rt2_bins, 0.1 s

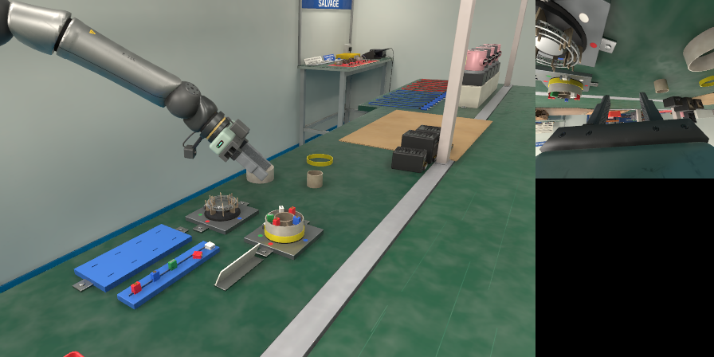R 635 -404 82, 35 -65 -67, 88 47 -1, 52. Base. Camera -23 -879 386, 76 53 -37, 57 -82 -1

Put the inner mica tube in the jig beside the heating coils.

0 145 123 128 129 128 133 133 128 128 128
